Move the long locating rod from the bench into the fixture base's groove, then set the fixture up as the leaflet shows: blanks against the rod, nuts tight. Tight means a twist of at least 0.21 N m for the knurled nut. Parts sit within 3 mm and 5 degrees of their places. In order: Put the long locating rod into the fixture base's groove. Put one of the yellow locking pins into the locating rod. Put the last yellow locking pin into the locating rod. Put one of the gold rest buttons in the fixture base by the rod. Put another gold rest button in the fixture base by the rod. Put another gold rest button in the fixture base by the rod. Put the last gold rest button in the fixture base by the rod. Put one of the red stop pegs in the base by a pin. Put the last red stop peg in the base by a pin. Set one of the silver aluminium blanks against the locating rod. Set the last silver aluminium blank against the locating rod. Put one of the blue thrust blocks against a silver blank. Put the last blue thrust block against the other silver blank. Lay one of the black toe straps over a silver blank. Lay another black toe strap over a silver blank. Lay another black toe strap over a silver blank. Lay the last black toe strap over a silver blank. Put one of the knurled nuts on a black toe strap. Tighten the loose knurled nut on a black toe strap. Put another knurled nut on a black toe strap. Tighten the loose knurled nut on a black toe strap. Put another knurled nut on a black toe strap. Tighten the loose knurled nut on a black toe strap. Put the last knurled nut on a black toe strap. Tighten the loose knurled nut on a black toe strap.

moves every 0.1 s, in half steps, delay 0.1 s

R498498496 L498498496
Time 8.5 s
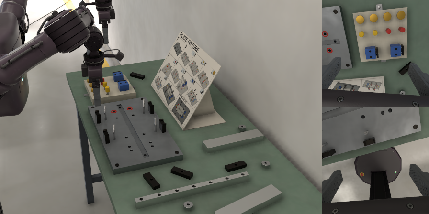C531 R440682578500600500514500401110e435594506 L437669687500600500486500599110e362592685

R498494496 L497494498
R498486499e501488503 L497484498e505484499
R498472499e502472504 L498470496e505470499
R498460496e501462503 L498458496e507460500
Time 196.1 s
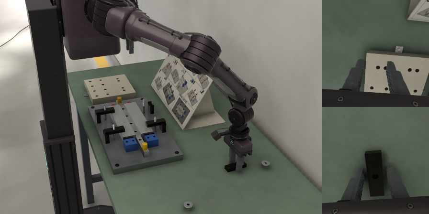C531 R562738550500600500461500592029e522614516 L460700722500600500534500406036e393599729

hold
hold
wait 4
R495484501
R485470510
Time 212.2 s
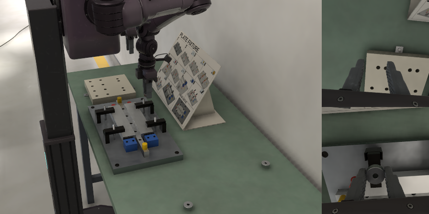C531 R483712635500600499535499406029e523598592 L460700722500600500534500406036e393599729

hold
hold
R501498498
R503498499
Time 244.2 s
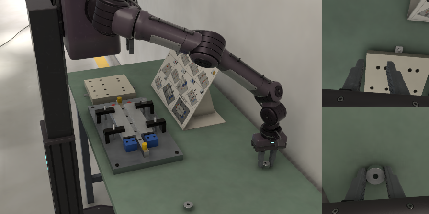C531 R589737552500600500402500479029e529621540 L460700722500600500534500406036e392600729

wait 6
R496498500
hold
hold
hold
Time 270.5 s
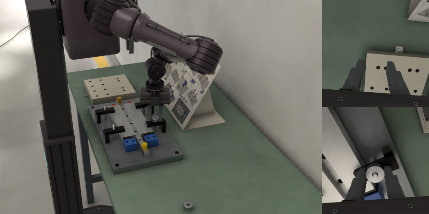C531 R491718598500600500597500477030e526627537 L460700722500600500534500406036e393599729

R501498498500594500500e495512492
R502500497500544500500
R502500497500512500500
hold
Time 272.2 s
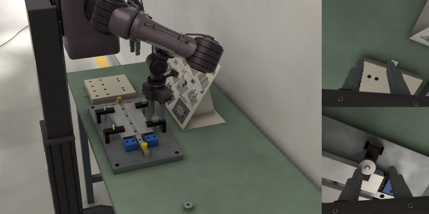C531 R493711594500600500571500429042e526622531 L467704726500600499564499423044e402602732

R546484408 L566534523502408501500
R546484408 L566536526501408498500
R544484410 L565536527501408498500
R546484411 L566536526501408498500
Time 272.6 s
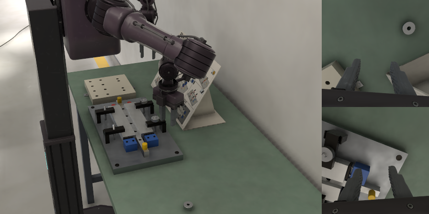C531 R505706572500600500571500430042e511611501 L484714732500600500600500491048e422608734

R546484411 L566536526500408500500
R547486409 L566536526500408500500
R547486409 L552536517501426498500
R547486409 L529532510503456499500
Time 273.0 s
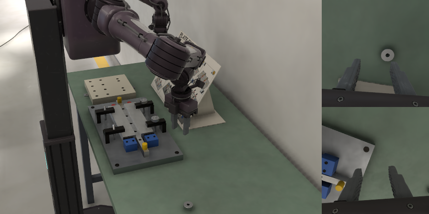C531 R516703553500600500571500430042e493603487 L499722738500600499583501556048e436616731

R544486410 L510522506503482499500
R542484414
R536486428 L498500499500500500500
R524490452
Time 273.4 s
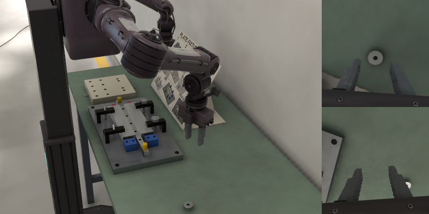C531 R524701536500600501571501430042e483600482 L502726739500600501574500567048e439618730

R514496473
hold
hold
R497498501
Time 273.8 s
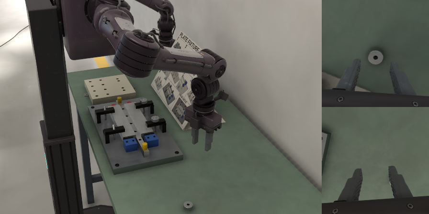C531 R528700529500600500571500430042e480599481 L502726739499600500575500567048e439618730

hold
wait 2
R497500501
hold
hold
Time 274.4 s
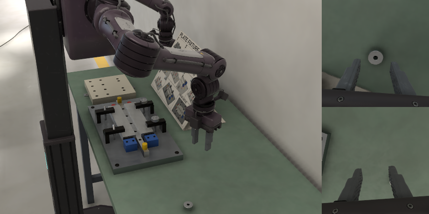C531 R528700529500600500571500430042e480599481 L502726739499600500575500567048e439618730

R497498501
hold
L497500501
L497510501
L498522499
L498536499
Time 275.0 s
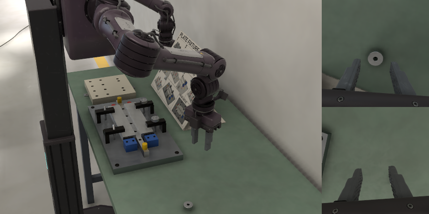C531 R528699529500600500571500430042e480599481 L502728739499600500575500567048e440618730

L497542498498500499500
L497538498
L497526501
L500512500501500498500
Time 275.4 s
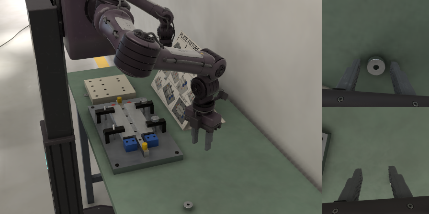C531 R528699529500600500571500430042e480599481 L502737739500600499575501567048e443623727

hold
hold
L497498501500500500460
L497500501500500500460
L498500499500500500460
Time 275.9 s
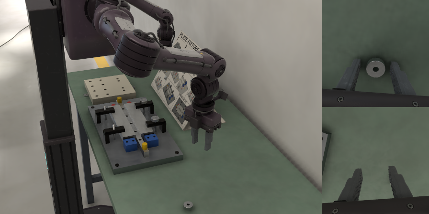C531 R528699529500600500571500430042e480599481 L502737739500600500575500567048e443624727

hold
L498498499500500500466
hold
hold
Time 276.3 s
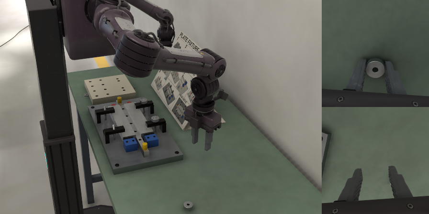C531 R528699529500600500571500430042e480599481 L502738739500600500575500567029e443624727

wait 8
L498482499
L493464496e491478511
L478444487500496500500e470466519
L462430475500490500500e444462523
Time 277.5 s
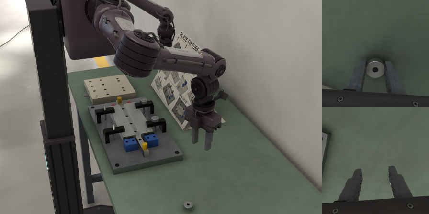C531 R528699529500600500571500430042e480599481 L501734739500600500575500567029e441621728

L442434461500484500500e434464521
L431450445500480500500
L438462428500478500500
L453470416497476501500
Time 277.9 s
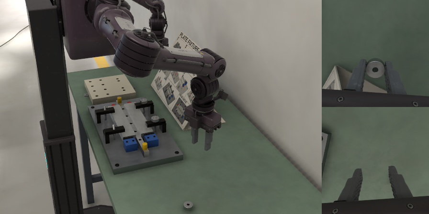C531 R528699529500600500571500430042e480599481 L490721730500600501567499574029e426613733

L475478406497476501500
L495484399500478500500
R500500500 L503488397500480500500
L506488396499480502500
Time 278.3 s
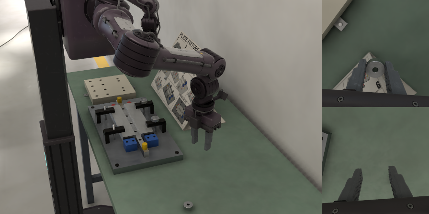C531 R528699529500600500571500430042e481599482 L484715707501600500551499586029e424614733

L506488396499480502500e556520492
L506488396500478500500e560520489
L505488398500478500500e564528482
L505488398498480499500e572528473
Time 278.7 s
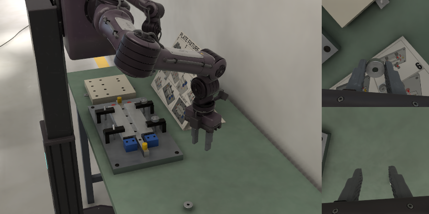C531 R528699529500600500571500430042e481599482 L486713685500600500536500593029e437619730

L506488396498480499500e586512470
L506488396500478500500e601496463
L506488396500478500500e611484450
L505488398499480502500e610476440
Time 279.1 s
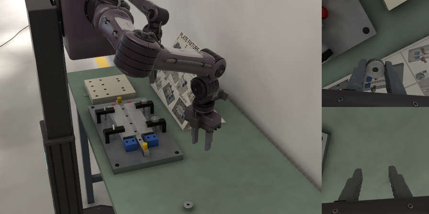C531 R528700529500600500571500430042e481599482 L488711662500600500521500598029e458619722

L505488403499480502500e604472432
L503488409500480500500e591476426
L501490433498484499500e563478438
L500494458498490499500e535486465
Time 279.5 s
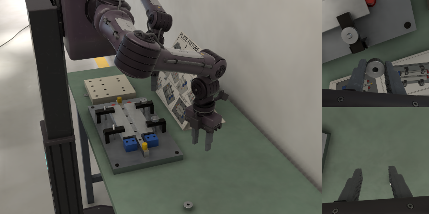C531 R528700529500600500571500430042e481599482 L489708641500600500507500600029e477614707

L499498483
L497498498
hold
hold
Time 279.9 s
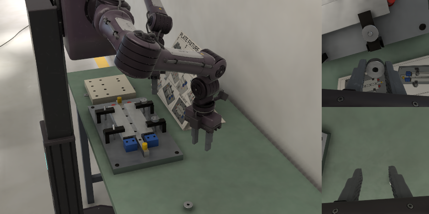C531 R528700529500600500571500430042e481599482 L490708637500600500504500600029e479613705

hold
hold
B497500500
B486500500
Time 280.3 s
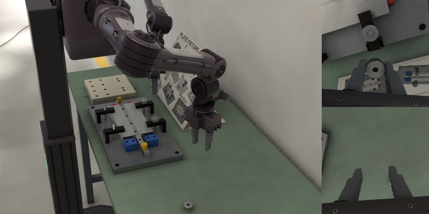C531 R528700529500600500571500430042e481599482 L490708637500600500504500600029e479613705

B472500500
B459500499
B448500499
B442500499
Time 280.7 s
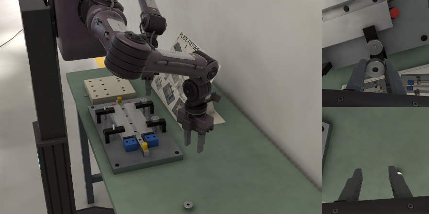C531 R519700526499600500571501430042e469599478 L481708634500600500504500600029e469613702

B441500499
B444500499
B450500499
B461500499
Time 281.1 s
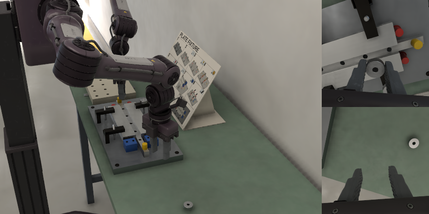C531 R490699515500600501571500429042e441599468 L452708624500600500505500600029e440613691

B474500500
B488500500
hold
L505502503
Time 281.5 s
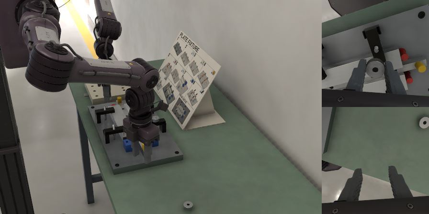C531 R481699512500600501571500429042e434599465 L443708620500600500505500600029e433613689

hold
hold
hold
hold
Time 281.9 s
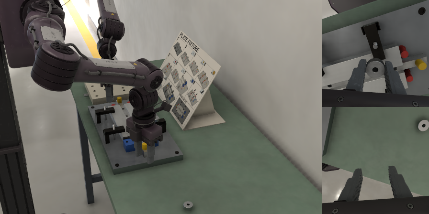C531 R483700513500600500571500429042e434599465 L445708621500600500505500600029e434613689

hold
hold
hold
hold
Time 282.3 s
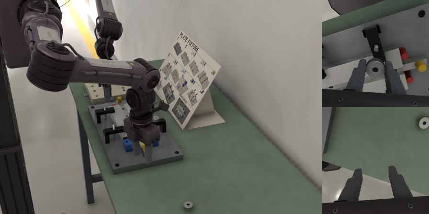C531 R482700512500600500571500429042e434599465 L444708621500600500505500600029e434613689

L495502501
L493514503
L495524501
L497518501
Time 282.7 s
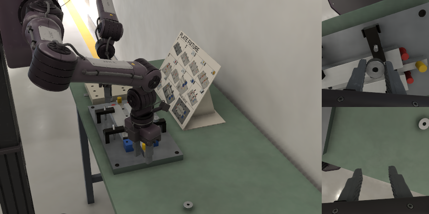C531 R482700512500600500571500429042e434599465 L444710621500600500505500600029e433615689

hold
hold
hold
hold
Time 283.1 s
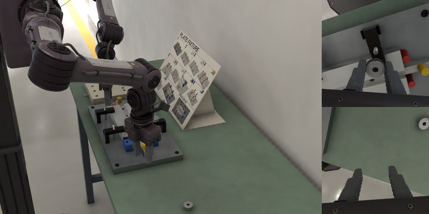C531 R482700512500600500571500429042e434599465 L444712621500600500505500600029e433616689

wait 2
L498500503
hold
L496498502
hold
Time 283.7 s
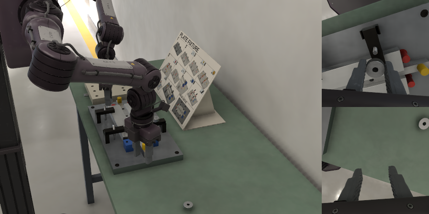C531 R482700512500600500571500429042e434599465 L444712621500600500505500600029e433616689

hold
L488500500500498500500
L479502499
L476502502
L477500503
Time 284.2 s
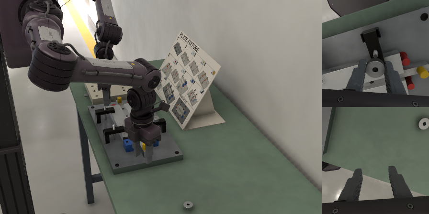C531 R482700512500600500571500429042e434599465 L441712621500600500504500600029e433616689

L486502501
L495506501
L497510501
L497514501
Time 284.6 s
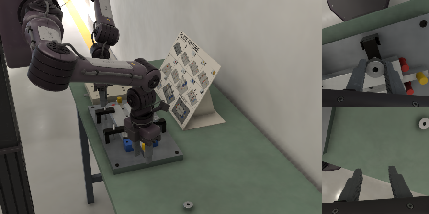C531 R482700512500600500571500429042e434599465 L439713621500600500504500600029e432617689

L497522501
L497526501
L496518502
hold
